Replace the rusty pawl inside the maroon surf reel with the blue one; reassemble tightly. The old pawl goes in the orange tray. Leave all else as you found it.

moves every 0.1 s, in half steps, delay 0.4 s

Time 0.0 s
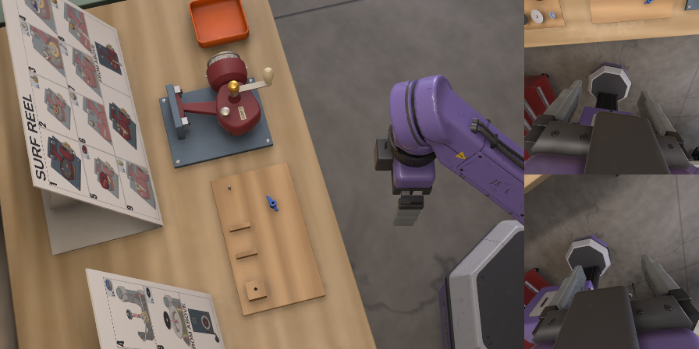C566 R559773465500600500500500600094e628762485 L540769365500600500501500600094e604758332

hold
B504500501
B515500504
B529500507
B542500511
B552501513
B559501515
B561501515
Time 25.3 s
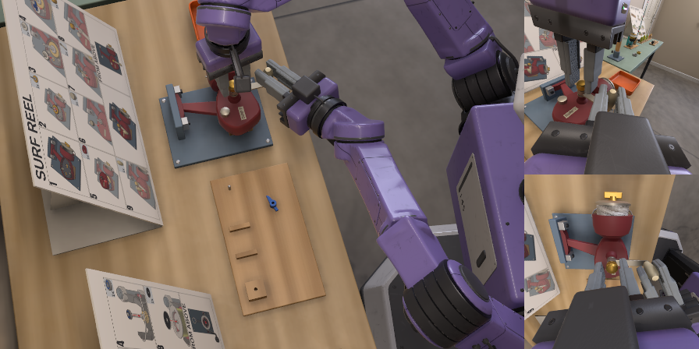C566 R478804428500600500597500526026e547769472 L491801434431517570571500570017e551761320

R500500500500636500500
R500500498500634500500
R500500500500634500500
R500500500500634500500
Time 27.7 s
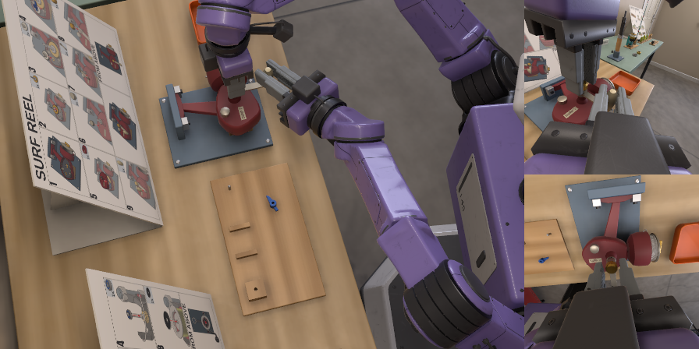C566 R478804428500600500470500595026e543776475 L491801434431517570571500570017e551762320

hold
hold
R500500500500476500500
R500500500500430500500
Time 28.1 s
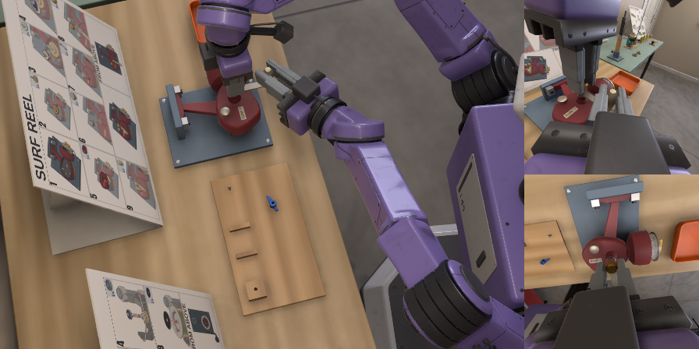C566 R478804428500600500470500595018e543776475 L491801434431517570571500570017e551762320

R500500500500390500500
R500500500500372500500
R500500500500366500500
R500500498500366500500
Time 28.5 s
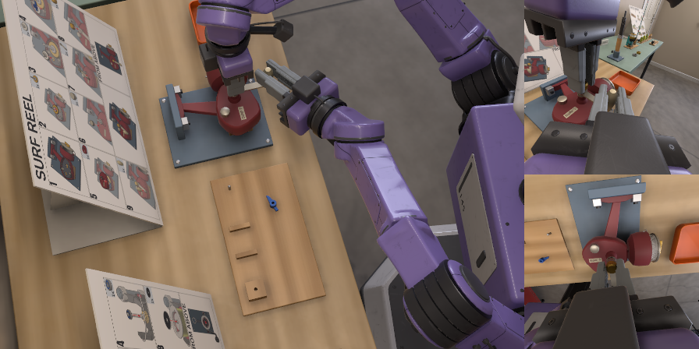C566 R478804428500600500456500590017e543775475 L491801434431517570571500570017e551762320

R502500498500364500500
R502500498500364500500
R502500500500364500500
R500500500500366500500
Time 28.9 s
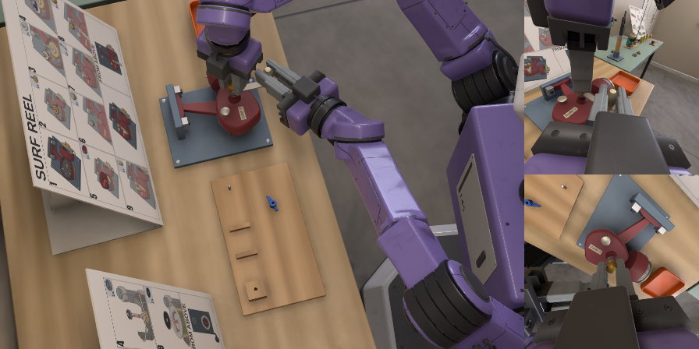C566 R478804428500600500409500540017e544774474 L491801434431517570571500570017e551762320

R500500500500366500500
R500500500500364500500
R502500500500364500500
R502500500500364500500
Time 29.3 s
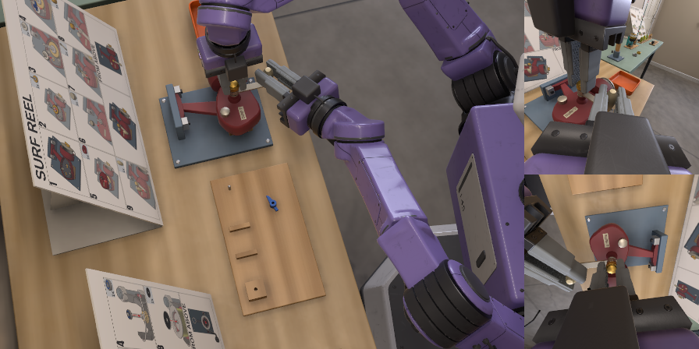C566 R478804428500600500413500450017e545773474 L491801434431517570571500570017e551762321

R502500500500366500500
R500500500502364500500
R500500500502364500500
R500500500500364500500
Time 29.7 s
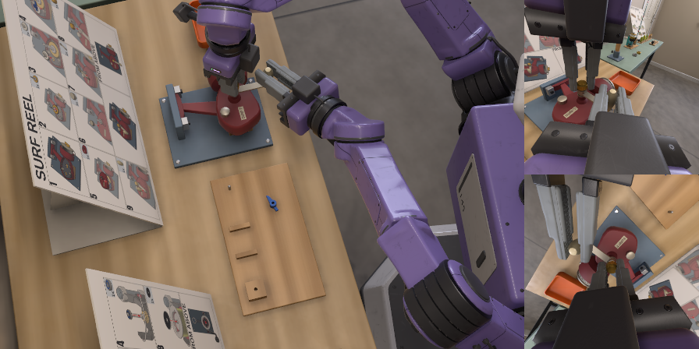C566 R478804428500600500468500405017e545772473 L491801434431517570571500570017e551762320

R500500500500366500500
R500500502500366500500
R500500500500364500500
R500500500500364500500
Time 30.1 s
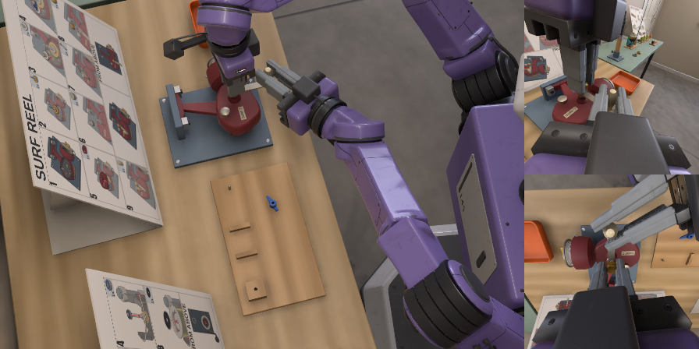C566 R478804428500600500558500418017e546770473 L491801434431517570571500570017e551762320

R500500500500364500500
R500500500500364500500
R500500500500364500500
R500500500500366502500
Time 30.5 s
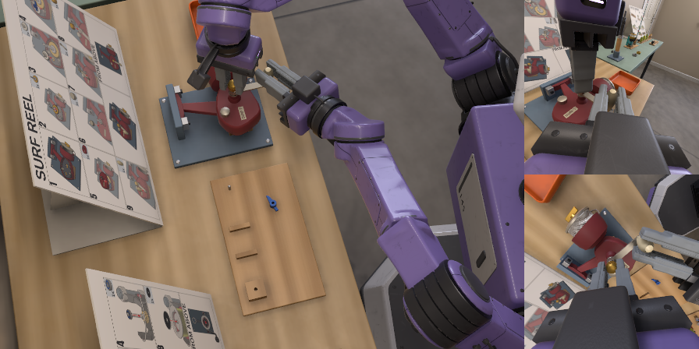C566 R478804428500600500599500488017e546770472 L491801434431517570571500570017e551762320

R500500500500390502500
R500500500500434500500
hold
hold
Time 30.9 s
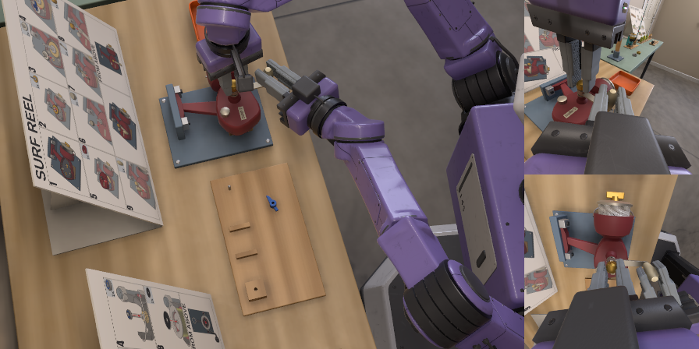C566 R478804428500600500576500565017e547769472 L491801434431517570571500570017e551762320

hold
hold
R500500500500500500515
R500500500500500500508
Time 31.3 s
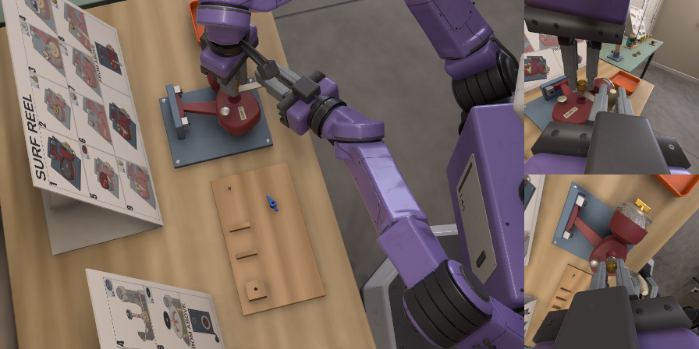C566 R478804428500600500554500584017e547769471 L491801434431517570571500570017e551762320

hold
hold
R502498500500522500500
R502498500500564500500
R500498500500600500500
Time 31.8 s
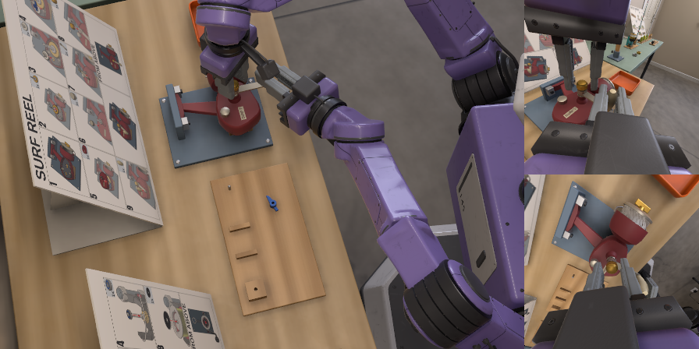C566 R478804428500600500554500584025e547769472 L491801434431517570571500570017e551762320

R500500500500618500500
R500500500500622500500
R500500500500624500500
R500500500500624500500
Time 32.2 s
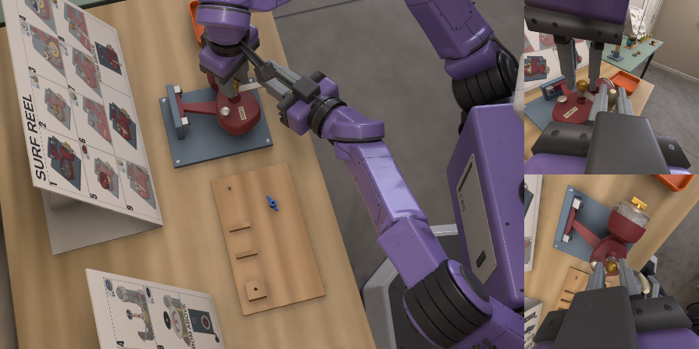C566 R478804428500600500565500576025e547769472 L491801434431517570571500570017e551762320

R500500500500624500500
R502500498500624500500e494508506
R502500498500626500500
R500500500500626500500
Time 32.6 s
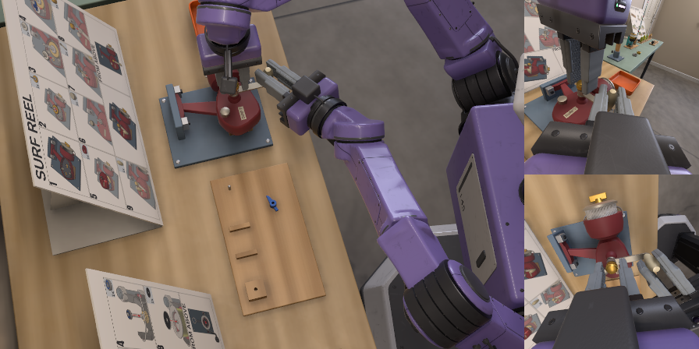C566 R478804428500600500599500512025e547769472 L491801434431517570571500570017e551762320

R500500500500624500500
R500500500500624500500
R500500500500624500500
R500500500500624500500
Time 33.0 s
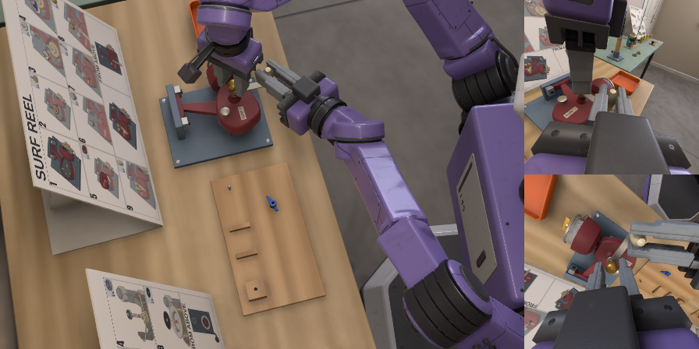C566 R478804428500600500580500440025e546770473 L491801434431517570571500570017e551761320

R500500500500624500500
R500500500500624500500
R500500500500624500500
R500498500500624500500
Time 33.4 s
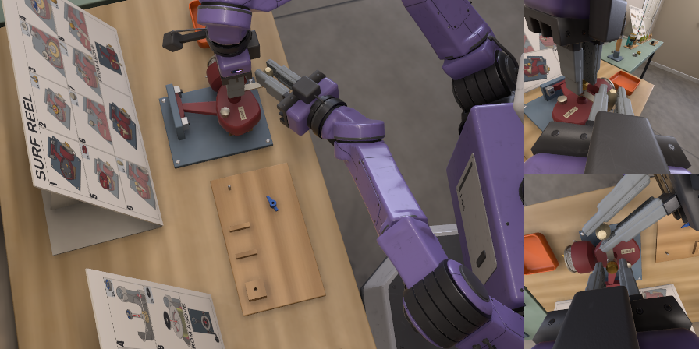C566 R478804428500600500506500400025e545771473 L491801434431517570571500570017e551761320

R500498500500626498500
R500500500500626498500
R500500500500624500500
R502500500500624500500
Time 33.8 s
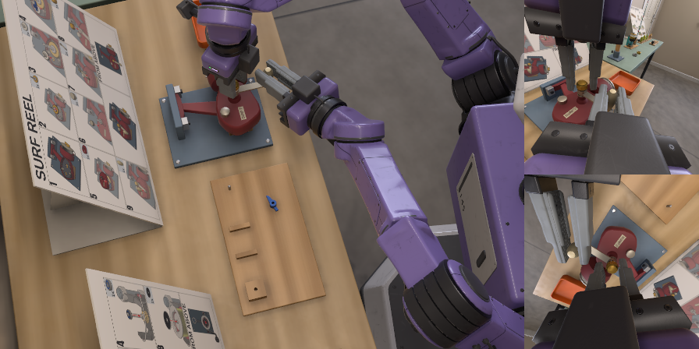C566 R478804428499600500443500418025e545772474 L491801434431517570571500570017e551761320

R502500500500624500500
R502500500500602500500
R500500498500560500500
R500500498500524500474
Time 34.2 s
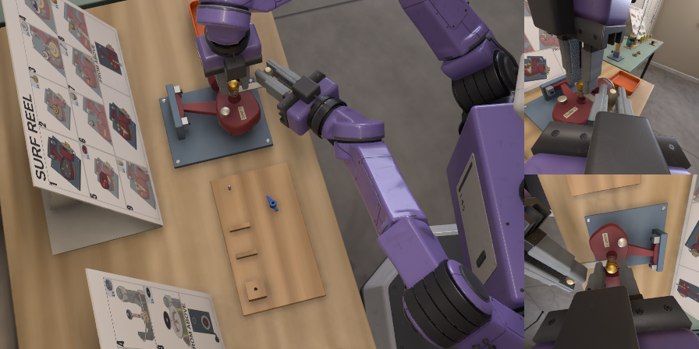C566 R478804428500600500401500490025e544773474 L491801434431517570571500570017e551761320

hold
R500500500
hold
R500500500500476500500
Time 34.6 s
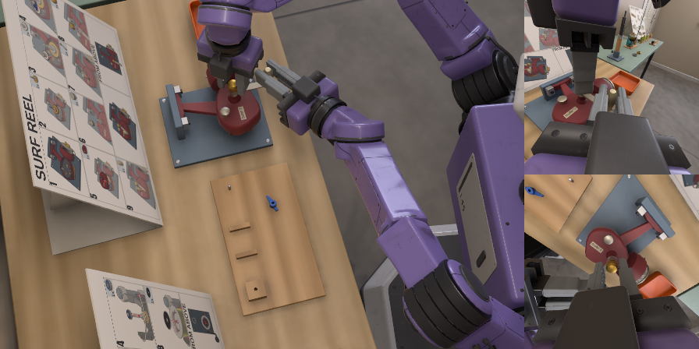C566 R478804428500600500410500543025e544774474 L491801434431517570571500570017e551761320

R500500500500436500500
R500500500500400500500
R500500500500382500500
R500500500500378500500
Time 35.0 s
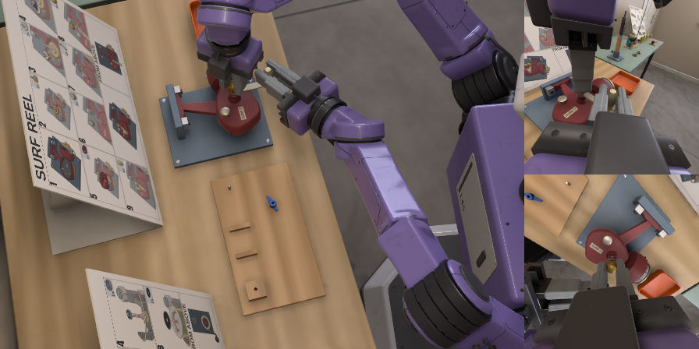C566 R478804428500600500410500543017e544774474 L491801434431517570571500570017e551761320

R500500500500376500500
R500500500500376500500
R500500500500376500500
R502500500500376500500
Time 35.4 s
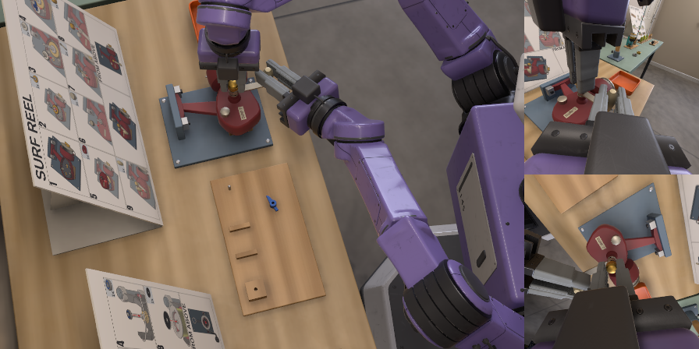C566 R478804428500600500400500495017e544773474 L491801434431517570571500570017e551761320

R502500500500376502500
R502500500500376502500
R502500500500376500500
R500500500500376500500
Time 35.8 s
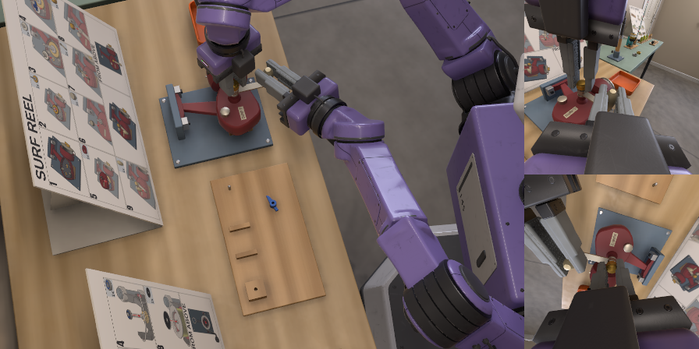C566 R478804428500600500438500422017e545772473 L491801434431517570571500570017e551761320

R502500500500374500500
R502500500500374500500
R502500500502376500500
R502500500502376500500
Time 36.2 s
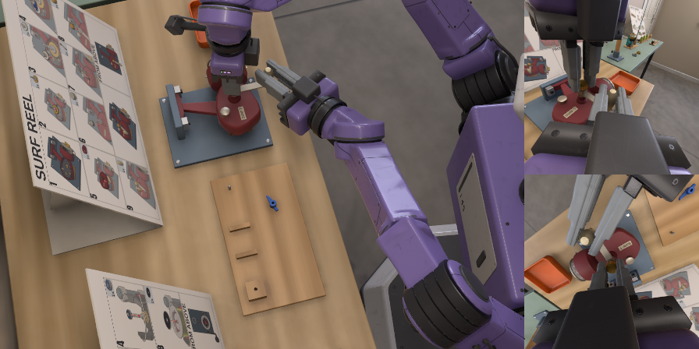C566 R478804428499600500509500400017e546771473 L491801434431517570571500570017e551761320

R502500500500376500500
R500500500500376498500
R500500500500376498500
R500500500500376500500
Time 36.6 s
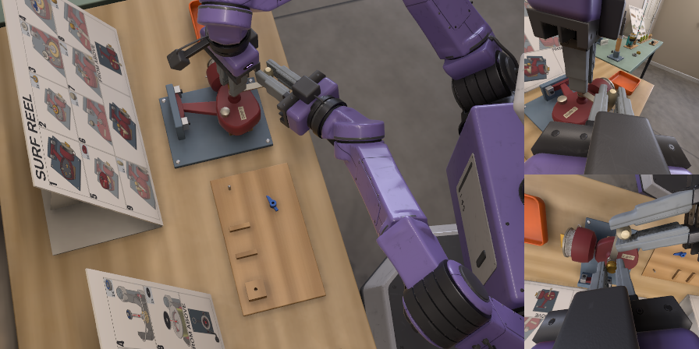C566 R478804428499600500576500435017e546770473 L491801434431517570571500570017e551761320

R502498500500376500500
R502498500500376500500
R500496500500376500500
R500498500500398500500
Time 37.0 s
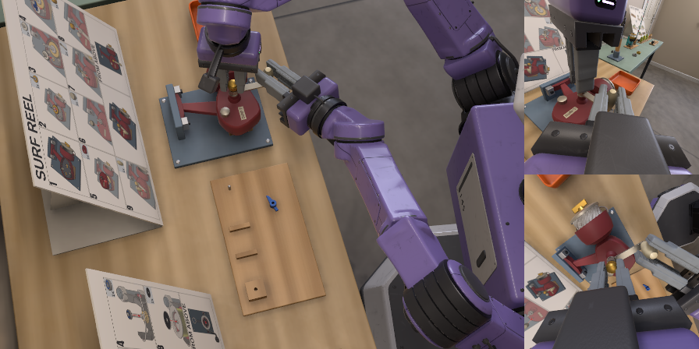C566 R478804428500600500600500506017e547769472 L491801434431517570571500570017e551761320

R500498500500438500500
hold
hold
hold
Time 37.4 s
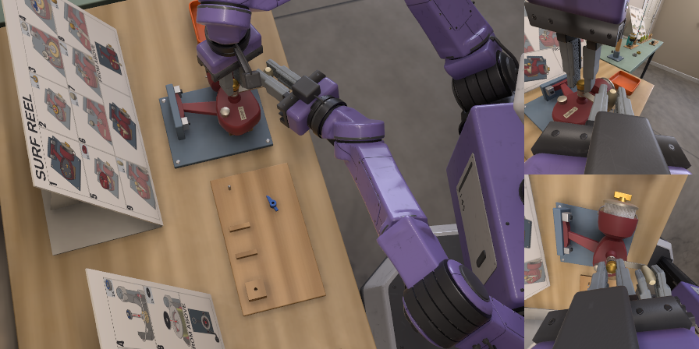C566 R478804428500600499575500566017e547769472 L491801434431517570571500570017e551761320

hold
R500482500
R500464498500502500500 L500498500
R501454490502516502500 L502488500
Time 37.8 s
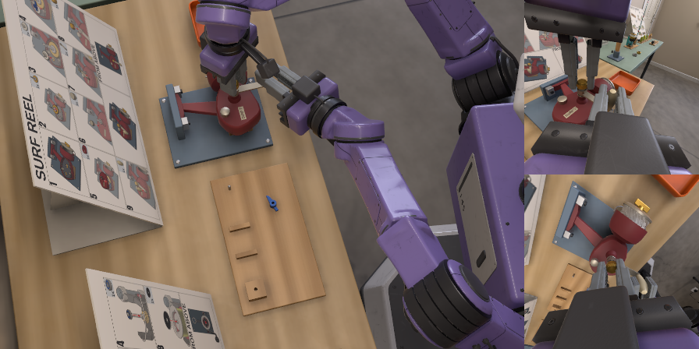C566 R478803428501600500554500584017e547768471 L491801434431517570571500570017e551761320

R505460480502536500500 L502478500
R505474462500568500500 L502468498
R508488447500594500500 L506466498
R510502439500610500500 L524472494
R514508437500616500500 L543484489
